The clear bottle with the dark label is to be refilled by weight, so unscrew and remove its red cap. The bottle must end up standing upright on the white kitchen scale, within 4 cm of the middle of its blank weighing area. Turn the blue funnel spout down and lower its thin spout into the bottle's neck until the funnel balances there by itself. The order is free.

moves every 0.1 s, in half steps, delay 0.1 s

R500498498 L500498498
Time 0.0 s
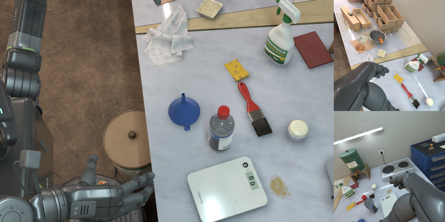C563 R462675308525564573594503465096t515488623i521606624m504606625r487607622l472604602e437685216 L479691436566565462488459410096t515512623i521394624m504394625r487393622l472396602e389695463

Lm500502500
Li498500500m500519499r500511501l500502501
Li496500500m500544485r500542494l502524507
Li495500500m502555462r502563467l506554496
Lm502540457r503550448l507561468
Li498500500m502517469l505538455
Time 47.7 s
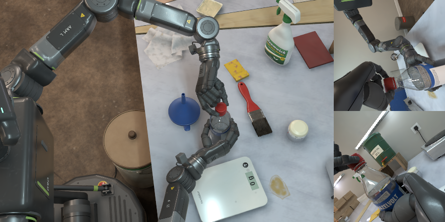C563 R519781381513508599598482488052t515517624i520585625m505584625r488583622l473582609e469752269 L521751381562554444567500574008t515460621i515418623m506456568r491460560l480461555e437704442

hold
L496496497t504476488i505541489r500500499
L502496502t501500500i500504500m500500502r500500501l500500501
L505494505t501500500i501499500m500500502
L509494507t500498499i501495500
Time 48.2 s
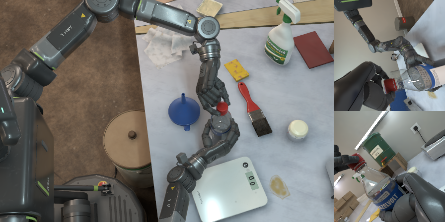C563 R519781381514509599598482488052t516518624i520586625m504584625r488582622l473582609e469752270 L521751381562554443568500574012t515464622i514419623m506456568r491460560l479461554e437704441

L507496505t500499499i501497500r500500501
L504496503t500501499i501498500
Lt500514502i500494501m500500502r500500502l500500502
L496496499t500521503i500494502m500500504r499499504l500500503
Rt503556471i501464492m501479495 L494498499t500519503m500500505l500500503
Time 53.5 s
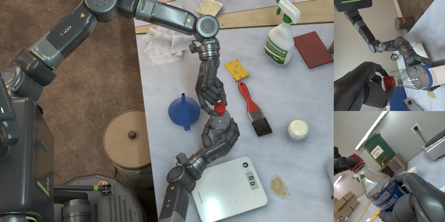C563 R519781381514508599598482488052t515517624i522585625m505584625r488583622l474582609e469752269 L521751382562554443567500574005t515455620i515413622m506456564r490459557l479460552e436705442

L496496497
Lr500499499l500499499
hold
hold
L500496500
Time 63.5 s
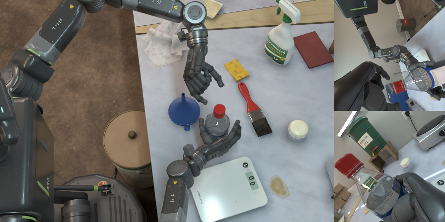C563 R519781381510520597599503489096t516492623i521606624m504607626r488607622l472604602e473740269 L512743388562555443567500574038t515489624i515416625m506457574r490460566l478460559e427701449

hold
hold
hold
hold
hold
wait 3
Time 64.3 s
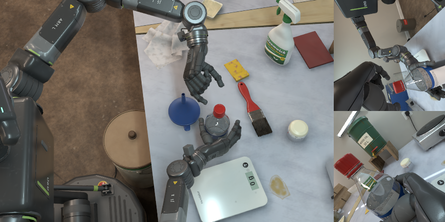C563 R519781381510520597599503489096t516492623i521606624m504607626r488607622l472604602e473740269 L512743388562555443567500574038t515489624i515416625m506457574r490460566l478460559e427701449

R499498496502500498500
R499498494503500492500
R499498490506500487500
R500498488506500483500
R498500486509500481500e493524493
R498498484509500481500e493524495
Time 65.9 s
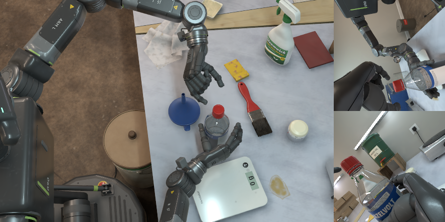C563 R519781378514509599598483488096t515488623i521606624m504607626r488607622l472604602e470749267 L512743388562555443567500574038t515489624i515416625m506457574r490460566l478460559e427701449

hold
hold
hold
hold
hold
hold
hold
R498498498
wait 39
R490498499t500505501i500496501m500499499r500499500l500499500 L499500492i500501500
R482500498t500510502i500490502m500495500r500495500l500497502 L498502486
R480500497t500509501i500491501 L499506480t501483498i501517498m500500498r500500499l501500499
R484500496t500506500i500494500m500495500r500496500 L499508476t500498500i500502500m499500500r500501500l501500500
R490498497t500504500i500496500m500495500r500496500l500497501 L502510474t501488499i501511499m500500499r500500499
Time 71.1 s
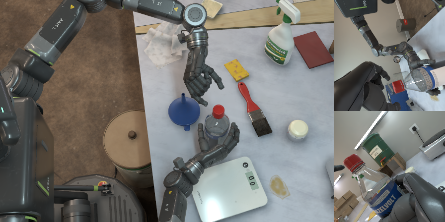C563 R516781377514509599598483488086t515498624i521596625m504601625r488602622l472601604e470750266 L512745385562555443567500574024t515480624i516426625m506457573r490460566l479460559e428701448

Rt500505500i500495500m500495500r500496500l500497502 L504510474t500505501i499494501m500500501r500500501
Rt500505500i500499500m500495500r500496500 L505510476500500498500
Rt500505500m500495500r500496500l500501500 L503510478
Rt500505500m500495500r500496500l500499501 L504508482
Rt500505500m500495500r500496500l500498501 L504506484
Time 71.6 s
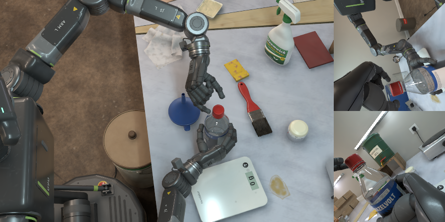C563 R516781377514509599598483488075t515505624i521595625m504593625r488595622l472599605e470750266 L514748380562554443567500574031t515485625i515421626m506457574r490460567l479460559e431702447

R499496496t500505500m500495500r500495500l500497501 L506504487t500501500
Rt500504500m500495500r500495500l500497501 L506504489
Rt499500500i500498500m501500500r500495500l500497501 L505504493
R498498498t501525497i499484501m500494499l500493503 L503502494
Rt504550486i499471499m500486498 L501502494
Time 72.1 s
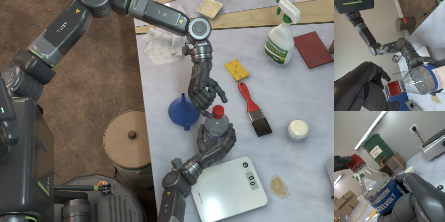C563 R516781377514509599598483488067t515509624i521593625m504590625r488589622l472593608e470750266 L515749379562554443567500574032t515486625i515421626m506457574r490460567l479460559e433703445

Rt507564472i499462496m500480497r500490500 L501500494
Rm501480497r500489499
Rt507560469i500458492m501475495r500489499l500496500
Rr500489499l500494500
Rr500489499
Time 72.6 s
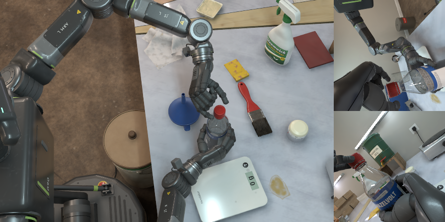C563 R516782377514509599598483488054t516518624i521588625m504586625r488585621l472586610e470750266 L516750378562554443567500574032t515486625i515421626m506457574r490460567l479460559e433703445

Rr500489499
hold
hold
L499500492t500495500i500505500
L498502488t501484497i502516497m500500499r500500498l500500499
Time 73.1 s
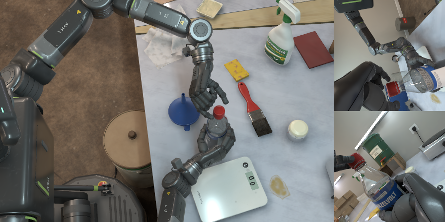C563 R516782377514509599598483488053t517518624i521587625m504585625r487583622l472583609e470750266 L516750378562554443567500574032t515486625i515421626m506457574r490460567l479460559e433703445

Lt500498500i500502500m500499500r500500499l500501500
Lt500490498i501511498m500500499
L498498498t499505501i499496501m500500501r500500501l500500501
hold
Li499495501
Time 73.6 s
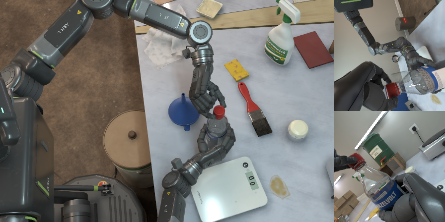C563 R516782377514509599598483488053t517518624i521587625m504585625r487583622l472583609e470750266 L516750377562554443567500574020t515478624i515428625m506457574r490460566l479461559e434704445

Li500498500
hold
Lt500494500i500506500
Li500505500
Rt505558469i499463492r501489499 Li500506500
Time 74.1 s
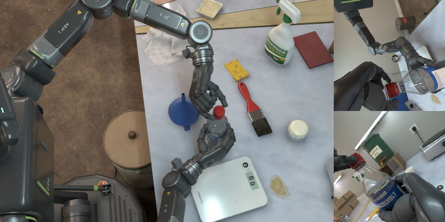C563 R516782377514509599598483488053t517518624i521587625m504585625r487583622l472583609e470750266 L516750377562554443567500574019t515477624i515429626m506456575r490460566l479461560e434704445

Lt500495500i500502500
Lt501490498i501512497m500500499r500500499
Lt504466486i506535485m500500497r500500497l500500498
L500498498t507448469i510552467
Lt509444462i513555460m500500497r500500497l501500497
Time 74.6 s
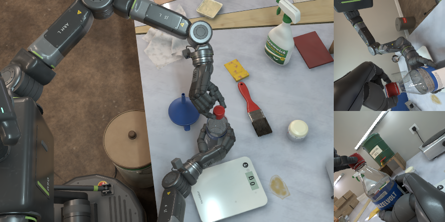C563 R516781377514509599598483488053t517518624i521587625m504585625r488583622l472583609e470750266 L516750377562554443567500574014t515473624i514431625m506456572r490460564l479461558e434704444

Lm500500497r500500497
L497496495t508450466i513559458m500500497r500500497l501499497
Lt508455470i514564458m500500497r500500497
L497496495m500500497r500500497l500500498
Li514565459m500500497l500500498
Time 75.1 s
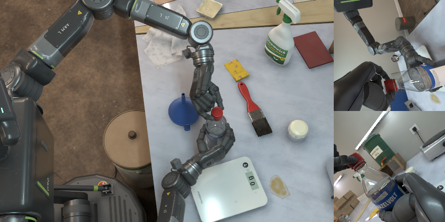C563 R515781377513509599598482488053t516517624i521586625m504584625r488583622l472583609e470750266 L516751377562554444567500574009t514463621i515422623m506456568r490460560l479460555e434704444

L498496498m500500497r500499497l500500498
L498494498
L498494500m500499498l500499498
L498494500
L500494500m500499498r499499499
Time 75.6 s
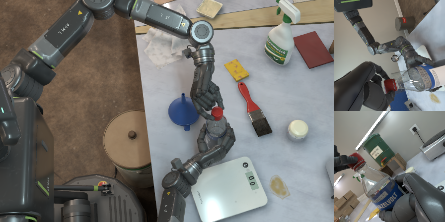C563 R516781377514509599598482488053t516517624i521586625m504584625r488583622l472583609e470750266 L517751378562554444567500574009t514462621i514421623m506456564r491459557l479459552e434704444

L500494500
hold
L498494500t508459472r500498499l500499500
hold
hold
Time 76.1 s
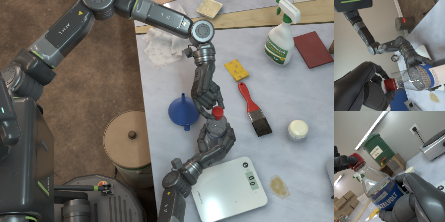C563 R516781377514509599598482488053t516517624i521586625m504585625r488583622l472583609e470750266 L517751378562554444567500574009t515461621i514420623m506455562r490457556l478458551e434704444

hold
Lt499489500i506541491
Lt499488499i507512503
L498498500t498486497
Lt498480495i498506501
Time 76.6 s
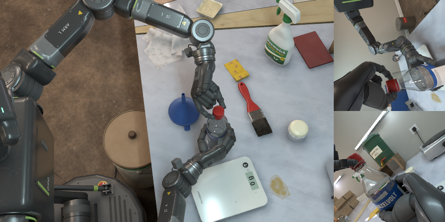C563 R516781377514509599598482488053t516518624i521586625m504584625r488583622l472583609e470750266 L517750378562554443567500574012t516466625i524424626m506455562r490457556l478458551e434704444

Lt500485496i501511500
Rt504558469m500480496 L498500498502500500500t502487497i502514500
L498502498t502489498
hold
hold
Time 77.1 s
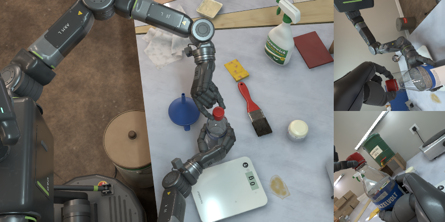C563 R516781377514509599598482488053t516518624i521586625m504585625r488583622l472583609e470750266 L517750378562554443568501574010t515463626i525421628m506455562r490457556l478458551e434704444

Lt501491498i500510500
Lt500497499i500503500
Lt500501500i500499500
Li500499500
Lt500502500i500498501
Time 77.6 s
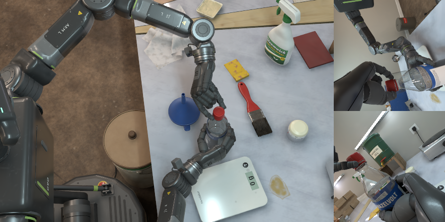C563 R516781377514509599598483488053t516518624i521586625m504585625r488583622l472583609e470750266 L517750378562554443567501574013t515465626i525419628m506455562r490457556l478458551e434704444

Lt500502500i500498501
Lt500504499i500497500
Li500499500
Lt501505499i497495499m500501504r500502504l501502502
Lt500508499i493492498m500501506l500501503
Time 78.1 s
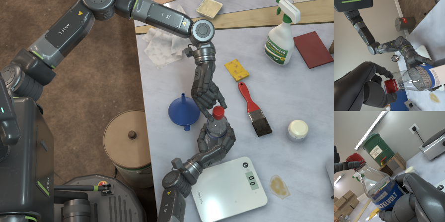C563 R516781377514509599598483488053t516518624i521586625m504585625r488583622l472583609e470750266 L517750378562555443567500574018t515469625i525416629m506455562r490457556l478458551e434704444

Lt500511499i493492497m500500506r500502507l501502505
Lt500514499i494495497m500500506l500501504
Li496499499m500500506
Li498501499r500500502l500500502
Li499503500r500500502
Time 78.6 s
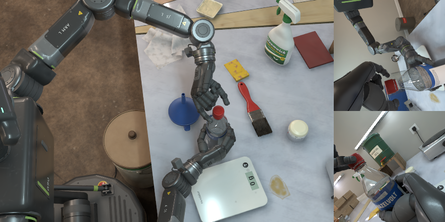C563 R516781377514509599598483488053t516518624i521586625m504585625r488583622l472583609e470750266 L517750378562555444567500574037t515484624i516408626m506456573r490459563l478460557e434704444

L497498495i500503499r500500502l500500502
Li500504500r500500502
L495498493i500504500l501500501
L495496493i500504500
L493496491i500504500
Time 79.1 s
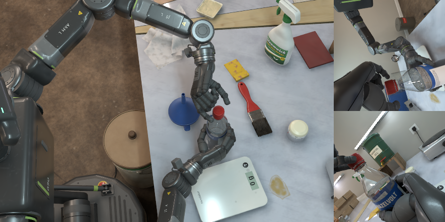C563 R516781377514509599598483488053t516518624i521586625m504585625r488583622l472583609e470749266 L517750378562555443567500574036t515486624i515414625m506456574r490460566l479460559e434704444

L493496493i500504500
L495498493i500504500
L495498495i500504500
L497498495
hold
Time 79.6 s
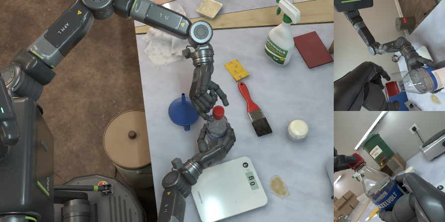C563 R516781377514509599598483488053t516518624i521586625m504585625r488583622l472583609e470749266 L516750377562555444567500574032t515486624i516420625m506456574r490459566l479460559e434704444

Rt503558469r501489498
hold
hold
Lt500496500i500505500
L497498495
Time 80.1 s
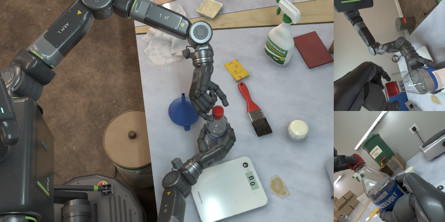C563 R516781377514509599598483488053t514518624i521586625m504585625r488584621l472583609e470749266 L516750377562555444567500574032t515485624i516421625m506456574r490459566l479460559e434704444

Lt500500501i500501500
Lt501486498i501514497m500500499r500500499l500500499
Lt500499500i500501500m500500501r500501500l500501500
Lt500489498i500510498m500501500r500500499
Lt499505501i499494501m500500501r500500501l500500501
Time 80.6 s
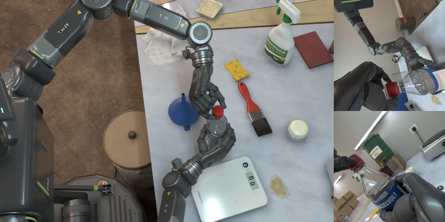C563 R516781377514509599598483488053t514518624i521586625m504585625r488584621l472583609e470749266 L515750376562555443567500574019t515477624i516430625m506456574r490460566l479461559e434703444

Li499495501
Li499494501
Lt500505500i500496500
Lt500503500i500498500
hold
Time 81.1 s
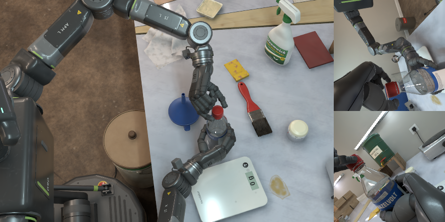C563 R516781377514509599598482488053t514518624i521586625m504585625r488584621l472583609e470749266 L515750376562555444567500574029t515483625i515423626m506456574r490460567l479461560e434703444

hold
hold
hold
Rt506558469
L496498499
hold
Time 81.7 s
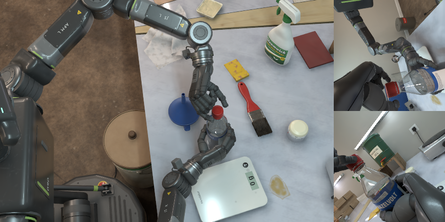C563 R516781377514509599598482488053t514518624i521586625m504585625r488584621l472583609e470749266 L515750376562555443567500574029t515484625i515423626m506456574r490460567l479461560e434704444

hold
hold
L496498499t500496500i500503500e502494498
L496498501t500494500i500506500
Lt500494500i500506500
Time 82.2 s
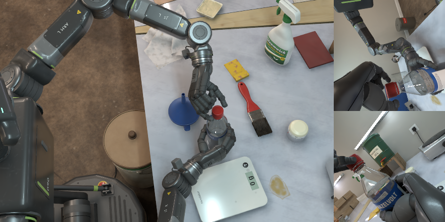C563 R516781377514509599598482488053t514518624i521586625m504585625r488584621l472583609e470749266 L515750377562555444567500574025t515481625i515425626m506456574r490460567l479461560e433703445

Lt500495500i500506500
Lt500495500i500506500
Lt500495500i500502500
Lt500499499i500503499
L500498500t503476492i504526491m500500498r500500498l500500499
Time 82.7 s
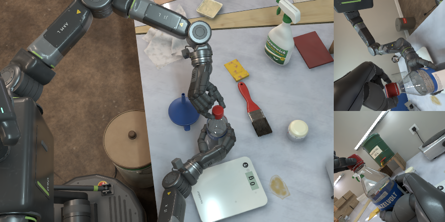C563 R516781377514509599598483488053t514518624i521586625m504585625r488584621l472583609e470749266 L515750377562555444567500574017t515476624i515430626m506456574r490460567l479461560e433703445

L504498503t506455477i509546475m500500497r500500497l500500497
L506498503t509443462i512555459m500500497l501500497
L506498503m500500497r500500497
L506498503t508448465i513557459m500500497r500500497l501499498
L504498503t508455470i514564458m500500497r500500497l501500498
